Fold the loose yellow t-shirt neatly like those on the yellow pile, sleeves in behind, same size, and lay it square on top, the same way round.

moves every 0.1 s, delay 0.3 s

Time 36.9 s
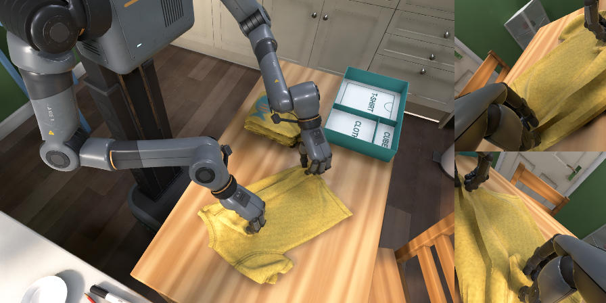C553 R512682331500600500588500453016t517530624i525563625m506562625r486562621e401635355 L558681372500600500456500590005t517465624i524444625m506443625r486440621e520624479

Rt500507499i499493499m500494499r501494500 Lt500492499m500506499r500504500
Rt500507499i499492498m500494499r501494500 Lt500491497m500503498r501508500
Rt500507499i499493498m500494499r501494500 Lt501486495i499508497m500505497
Rt500503499r500495500 Lt501483495i499509497
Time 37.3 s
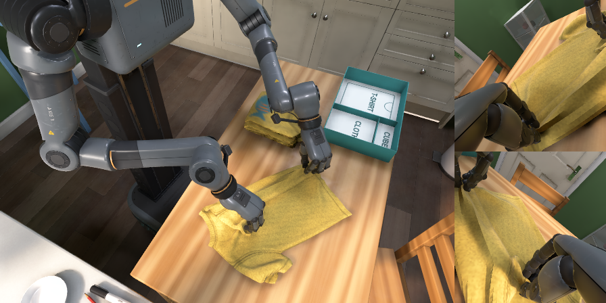C553 R512682331500600500588500453005t517535624i524556626m506557625r487556621e401635355 L558681372500600500456500590000t517463625i524447626m506447626r487445621e520624479

Ri500498499m500494499 Lm500505498
Rt501509497i500495498m500498498
Rt501514496i499493498m500497498
Rt502515496
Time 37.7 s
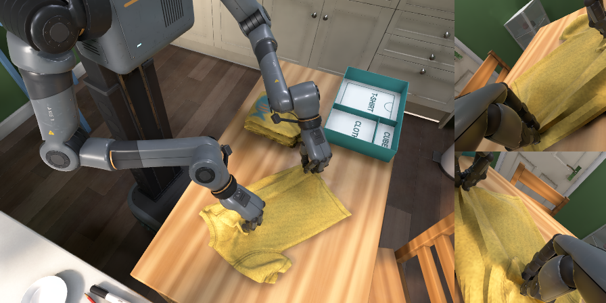C553 R512682331500600500588500453000t516536625i524553625m506553626r487549622e401635355 L558681371500600500456500590000t516463625i524449625m506449625r487452621e520624479

Ri499492497
hold
hold
R499496501 L500498501
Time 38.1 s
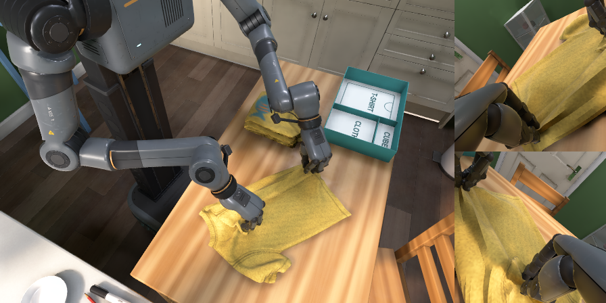C553 R512682331500600500588500453000t516537624i524553626m506553625r487548621e401635355 L558680372500600500456500590000t516462625i524448625m506448626r487453621e520624479

R499492502 L499494503
R499490503 L499493503
R498489504 L499492502t502484495
R498489503 L499492502
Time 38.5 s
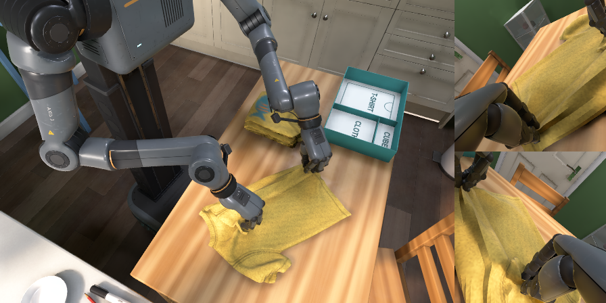C553 R511681331500600500588500453000t516538624i524553625m506553625r487548621e401635355 L558680372500600500456500590000t516462625i524448625m506448626r487453621e520624479

R499489503e498499496 L498493503
R499489503 L498493503
R499490503 L499493502
R499494502 L500495501
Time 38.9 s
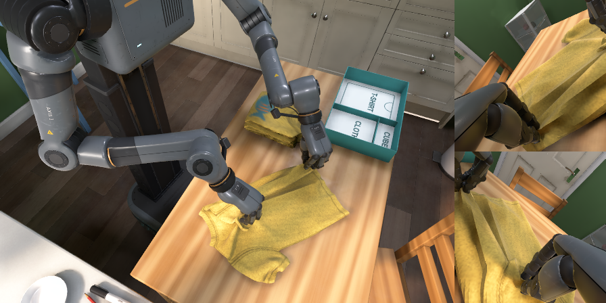C553 R511676332500600500588500453000t516538624i524553625m506553625r487548621e400635356 L557677373500600500456500590000t516462625i524448625m506448626r487453621e521624481

hold
hold
hold
hold
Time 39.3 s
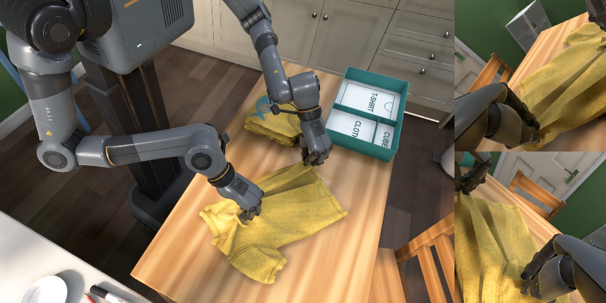C553 R510673333500600500588500453000t516538624i524553625m506553625r487548621e400635355 L557674374500600500456500590000t516462625i524448625m506448626r487453621e521623482

R501504499 L500503499
R501509498 L501506498
R501511497 L501507497
R501511497 L501507497
R502510497 L501507498
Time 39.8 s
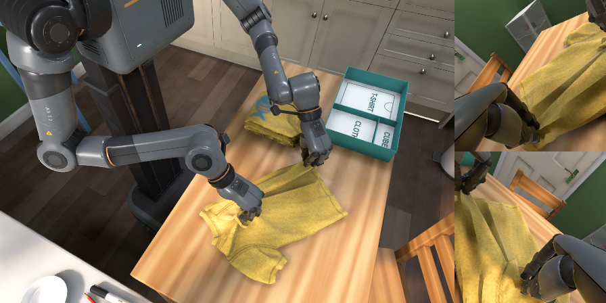C553 R511674333500600500589500453000t516538624i524553625m506553625r487548621e400635354 L557675374500600500456500590000t516462625i524448625m506448626r487453621e521623482

R502510497 L501507498
R502510497 L501507498
R501510497 L501507498
R500506498 L500504498
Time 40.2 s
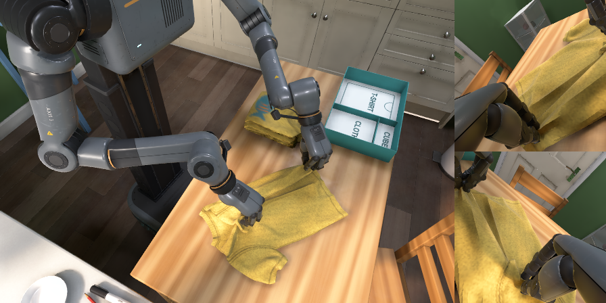C553 R511679332500600500588500453000t516538624i524553625m506553625r487548621e401635355 L558678372500600500456500590000t516462625i524448625m506448626r487453621e520624480

L500502499
hold
R500502499
Rt501513496 Lr500499500
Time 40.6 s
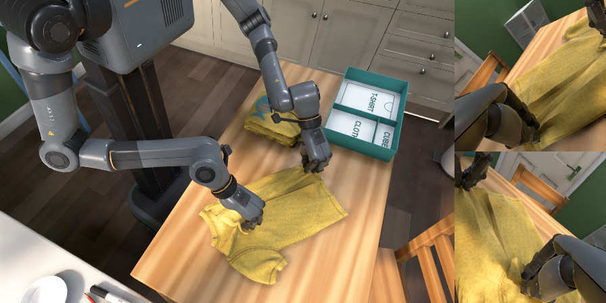C553 R512682331500600500589500453000t516538624i524553625m506553625r487548621e401635355 L558680372500600500456500590000t516462625i524448625m506448626r487453621e520625479

Rt501505498i500499499m500502499r499507501 Lt501491497i500503499m500500499r500494501
Rt500491499i501513501m500514500r498518501 Lt501504499i501495500m500489500r499487501
Rt500482500i502519500m500519500r498524500 Lt501512498i501486499m500485499r499484501
Rt500480500i502518500m500515500r499516499 Lt501514498i502482500m500488499r499484500
Rt500482499i502517498m500513499 Lt500513499i502482499m500491500
Rt500487498i501512497m500510499r499506499 Lt500506500i501486497m500495500
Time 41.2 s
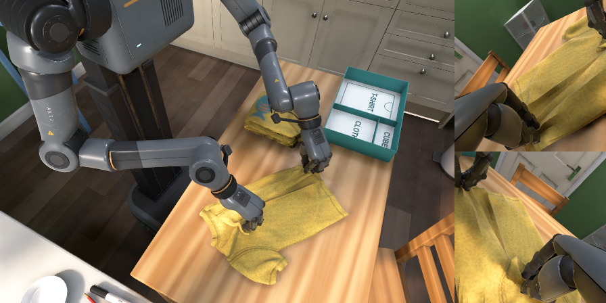C553 R512682331500600500588500453003t517537624i524556625m506557625r487555622e401635355 L558680372500600500456500590000t516463625i524448625m506446625r487447621e520625479

Ri501509498 Lt500501500i501491497
Ri500503500m500505500
Rt500506500i500499501m500500501r500499500 Li500502501
Rt501517500i499493501m500496500 Lt500499500i499505502
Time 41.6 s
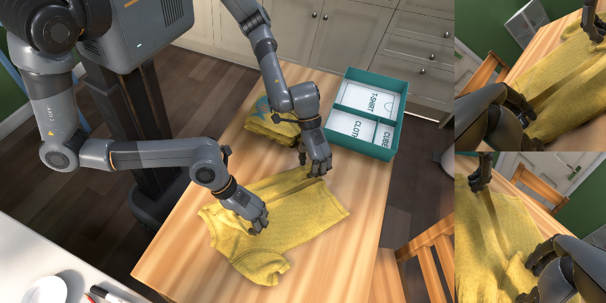C553 R512682331500600500588500453043t517516623i526577624m506575624r485571621e401635355 L558681372500600500456500590030t517477623i526429624m506432625r486432621e520625479

Rt502526497i499487499m500492499 Li499506502
Rt502527494i499486498m500492498r500499500
Rt501515496i499491499m500494499r500497500
Rt500502500i500497500m500496500r500495500
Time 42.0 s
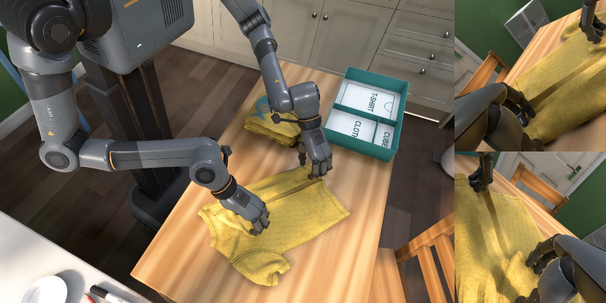C553 R512682331500600500588500453043t517519622i526578624m506577624r485573621e401635355 L558681372500600500456500590031t517476623i526427624m506431624r485431621e520625479

Rt499493503i500501501r501494500
Rt499492504i500502501m500498501r500495500
Rt499493503i500502501r500496500
Rt500495502i500502501
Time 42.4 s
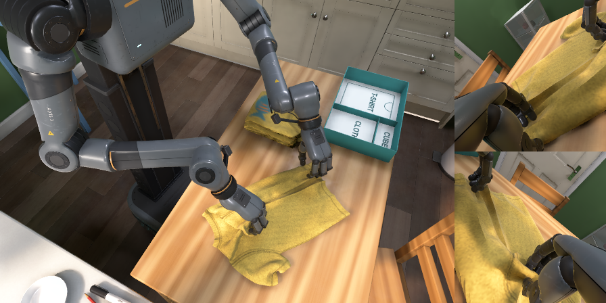C553 R512682331500600500588500453010t518541618i525566623m506569623r485570621e401635355 L558681372500600500456500590028t517476623i526431624m506431624r485431621e520625479

Rt500497501r500498500
Rr500498500
Rt500498500
R500499500 L500499500
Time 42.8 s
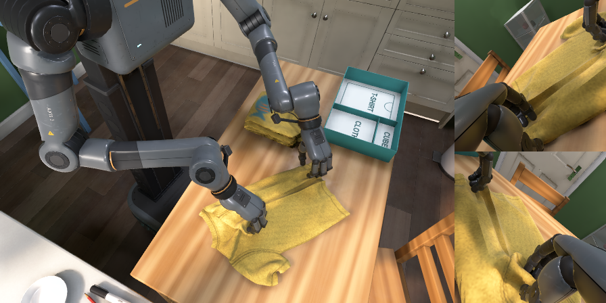C553 R512682331500600500588500453020t517532623i525568624m506567624r486564621e401635355 L558681372500600500456500590028t517476623i526431624m506431624r485431621e520625479

R500494500t500498500 L500495500
R500489500t500498501 L500490500
R500486500 L500488500
R499485500t500491501i500504501m500506501r499510500 L500487500
R499485500t500489500i501507500m500508500r499512500 L500487500
R500487500m500507500 L500488500
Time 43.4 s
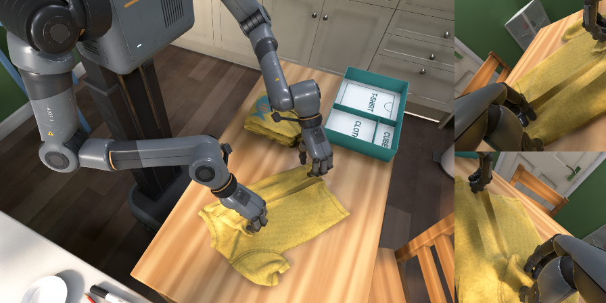C553 R512680331500600500588500453022t517530623i525568624m506567624r486563621e401635354 L558679372500600500456500590028t517476623i526431624m506431624r485431621e520624479

R500492500m500503500 L500493500
Ri500501500
R500500500
hold
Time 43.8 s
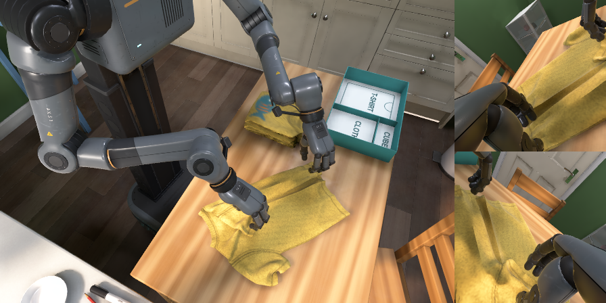C553 R512673331500600500588500453038t517520624i526574625m506574624r485574621e401635353 L558673372500600500456500590028t517476623i526431624m506431624r485431621e522623480

R501500499t500503500i500498500m500497500r500498500 L501499499
R503497490500506500500t500505500i500495500m500495500r500495500 L504497490
R505494481500511500500 L508494481
R507492476500513500500t500501500i500499500m500499500r500496500 L509493476
R507492475500514500500t500505500i500498500m500499500 L510492476
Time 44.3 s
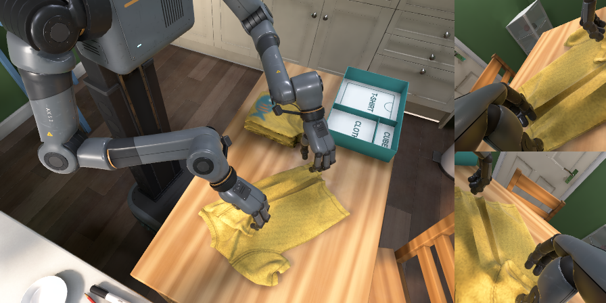C553 R512673330500600500588500453040t517519623i526575625m506574624r485575621e402635353 L558672371500600500456500590028t517476623i526431624m506431624r485431621e522623480

R506492476500514500500t500501500m500499500 L509492476
R506494477500514500500t500503500 L509493476500500500500
R507498476500514500500t500509498i500494499m500496499 L510499475
R509504475500513500500t500502500i500499500m500499500 L511505472
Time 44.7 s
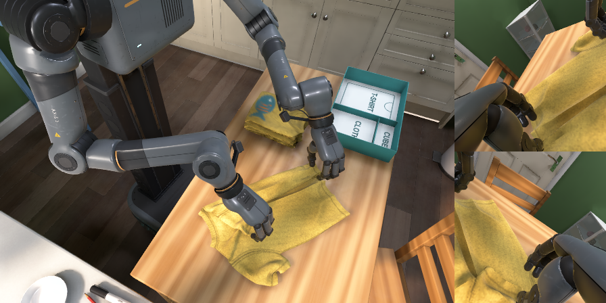C553 R515670321500600500578500438032t517523623i526571625m506571624r485569621e408636353 L562670362500600500456500590028t517476623i526431624m506431624r485431621e525622470

R509508473499513500500t500498500 L512508471
R509508473499514500500 L512508471
R509507473499514500500e520496492 L512507471
R509506476500513500500i500501500 L511507473
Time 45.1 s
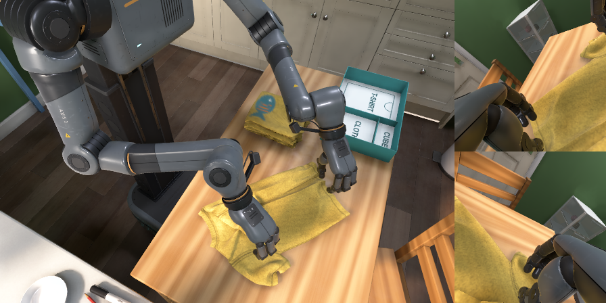C553 R518669311500600501564501423021t517530623i525566624m506568624r485569621e416636353 L567669351500600500456500590028t517476623i526431624m506431624r485431621e528619458

R505504485500508500500 L506504484
hold
L500499501
hold
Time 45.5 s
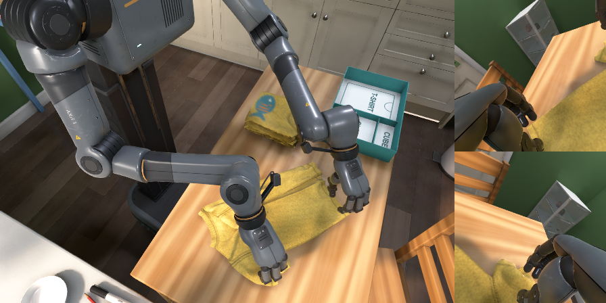C553 R522672299500600500546501411027t517525623i525568624m506569624r485569621e426635350 L573672339500600500456500590028t517476623i526431624m506431624r485431621e528615443

hold
hold
R500501498 L500501499
L500501499
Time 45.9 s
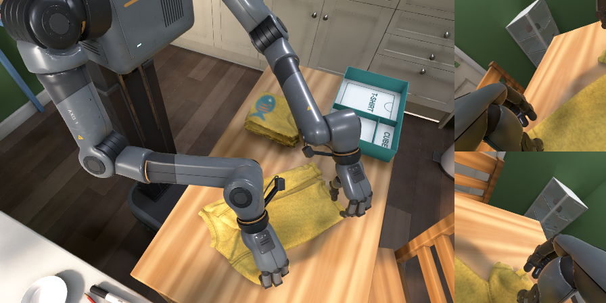C553 R522673298500600500544500410028t517525623i526569624m506569624r485569621e426635350 L573672338500600500455500590028t517476623i526431624m506431624r485431621e528614441

hold
hold
hold
R501507498 L500506501
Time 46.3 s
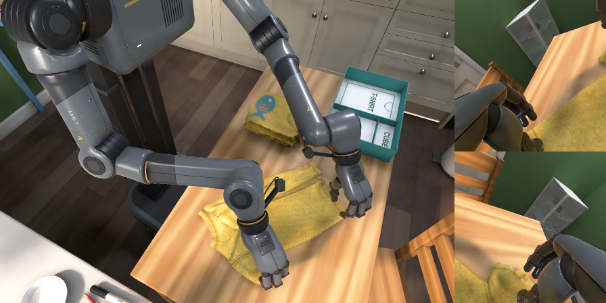C553 R522673298500600500544500410028t517525623i526569624m506569624r485569621e426635350 L573673337500600500455500590028t517476623i526431624m506431624r485431621e528614441

R501513496 L500512501
R502515495 L499515501
R501514495 L499513500
R501509497 L500508500
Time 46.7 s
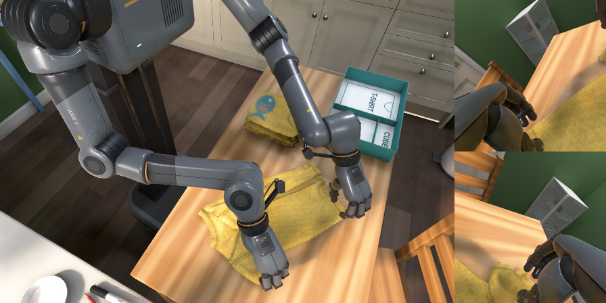C553 R522675297500600500544500410028t517525623i526569624m506569624r485569621e427634350 L573675337500600500455500589028t517476623i526431624m506431624r485431621e528614441

L500502500
hold
hold
hold
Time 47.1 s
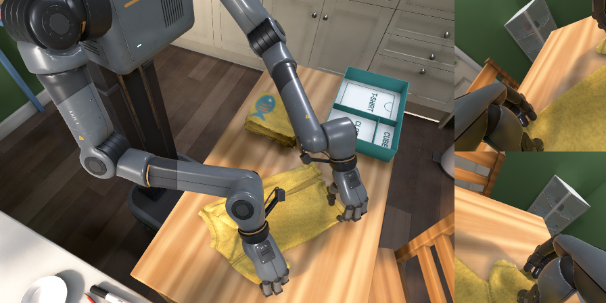C553 R523680295500600500544500410028t517525623i526569624m506569624r485569621e427634350 L573679337500600500455500590028t517476623i526431624m506431624r485431621e526615440

hold
R499499500
R499499501 L500499501
hold
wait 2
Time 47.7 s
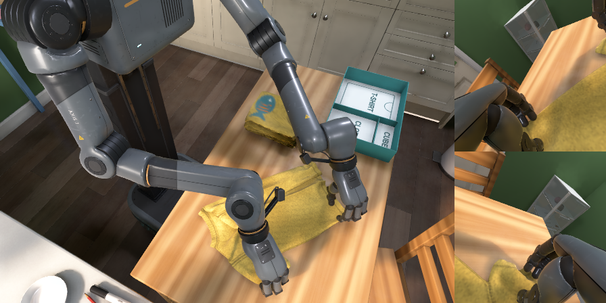C553 R523680295500600500544500410028t517525623i526569624m506569624r485569621e427634350 L573679337500600500455500590028t517476623i526431624m506431624r485431621e526615440

R500503500 L500502500
R500506500 L500505500
R500507500 L500506500
R500506500 L500505500
L499504500
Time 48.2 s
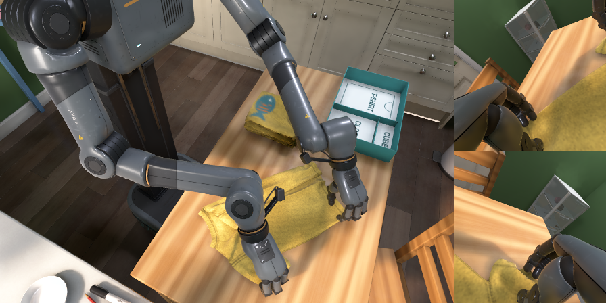C553 R523680296500600500544500410028t517525623i526569624m506569624r485569621e427634350 L573679338500600500455500589028t517476623i526431624m506431624r485431621e526615440

R500501500
hold
hold
R500502500m500501500
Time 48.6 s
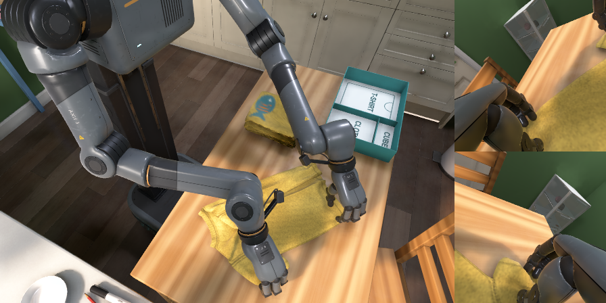C553 R523682296500600500544500410028t517525623i526569624m506569624r485569621e427634350 L573681338500600500455500590028t517476623i526431624m506431624r485431621e526616439

R500503500
hold
R500502500500500500500t500500501m500501501 Lt500500501
Rr500499500
Rt500504500i500498500m500499500r500495500
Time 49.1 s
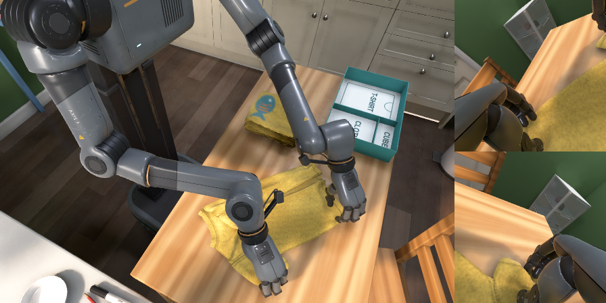C553 R523683296500600500544500410028t517525623i526569624m506569624r485569621e427634350 L573681338500600500455500590028t517475623i526431624m506431624r485431621e526616439

Rt501507498i500496499m500498499r501494500 Lt500497500i500502500m500502500r500504500
Rt501509498i500495499m500497499 Lt500494499i500504500m500505500r501506500
Ri500496499 Li500504500r501506500
Rm500498500 L501501500t501494500i500504500m500505500r501506499
Rt500503499i500498500m500498500r500499500 Li500504500m500505500r501506499
Ri500498500 Lt500497500i500504500m500505500r501506500
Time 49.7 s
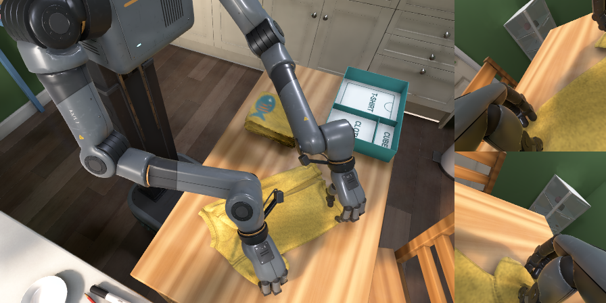C553 R523683296500600500544500410020t517530622i525566624m506567624r486564621e427634350 L573681338500600500455500590024t516473624i525433625m506433624r486434621e526616439

Rt500502500r500498500 Lt500495500i500505500m500505500
Ri500498500m500499500 Lt500495500i500505500m500505500r500505500
Rt500502500m500499500 Lt500495500i500505500m500505500r501506500
Ri500498500m500498500r500499500 Lt500494500i500505500m500505500
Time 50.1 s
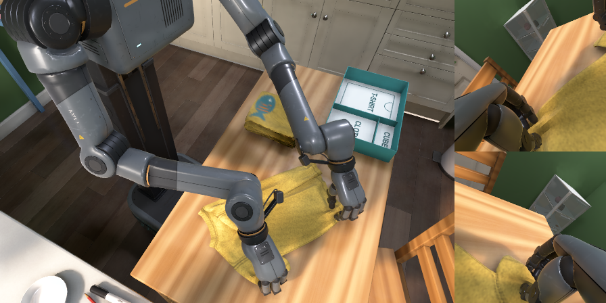C553 R523683296500600500544500410013t518535621i525563623m506565624r486562621e427634350 L573681338500600500455500590013t517468624i525438625m506439624r486442621e526616439

Rt500502500i500498500r500498500 Lt500494500i499505500m500505500r500505500
Rt500502500m500498500 Lt500494500i499506500m500506500r500504500
Rt500502500i500498500r500498500 Lt500492499i499507499m500506499
Rt500503499m500498500 Lt500496498i499508498m500506499
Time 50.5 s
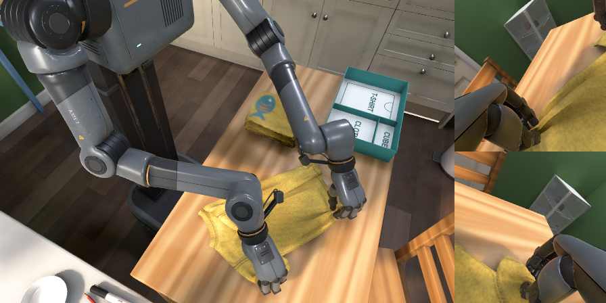C553 R523683296500600500544500410011t518536622i525562624m506564623r486561621e427634350 L573681338500600500455500590003t517463624i524443625m506444625r487448621e526616439

Ri500498499r500498500 Lt501491497i500506498m500503498
Lt501486496i499507498m500504498
Rt500502500i500498500m500499500 Lt502483495i499508497
Lm500504498
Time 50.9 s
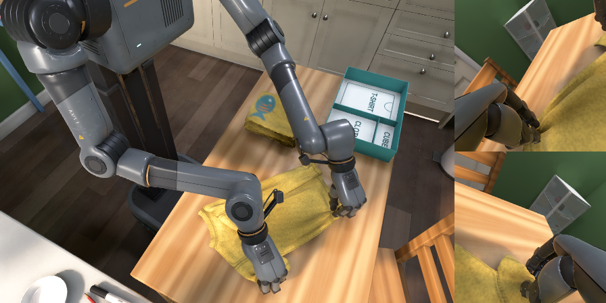C553 R523683296500600500544500410007t518537622i525560624m506562623r486559621e427634350 L573681337500600500455500590000t516463625i524446626m506448626r487452621e526616439

hold
Rt500502500i500498500m500499501r500499500
Rm500498500
Rt500503499r500498500
Ri500498500m500498500r500498500
Rt500504499
Ri500497499
Rm500498500r500499500
Rt500507498i500495498m500497499 Lt502481494i499510496m500506497
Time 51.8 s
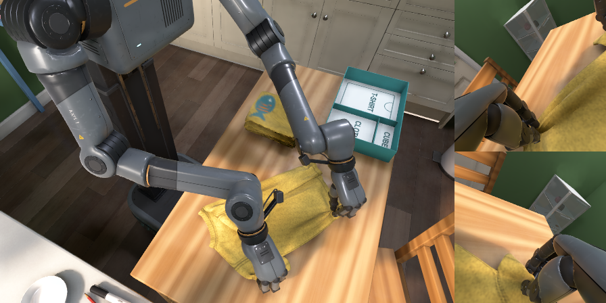C553 R523683296500600500544500410002t518539622i524557624m506558624r487555621e427634350 L573681338500600500455500590000t516462625i524447626m506448626r487452621e526616439

Rt501515494i499491497m500495498r500499500 Lt503473490i499515494m500508496
Rt503522490i499487495m500494497 Lt505466485i498519492m500510495
Rm500494498r500499500 Lt505466484
Ri499486495
R500500500r500499500 Lm500511494
Rt503522490m500494497r500499500
Ri499485494r500498500 Lt505467485
hold
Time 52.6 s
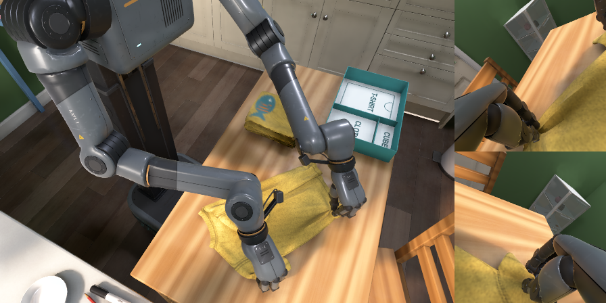C553 R523683296500600500544500410000t517542621i524557624m506555623r487553621e427634350 L573681338500600500455500590000t516460625i524448625m506448626r487452621e526616439

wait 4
R499491501 L500495500
R499481502 L500489501
R499477503 L500486501
R498476505 L500485502
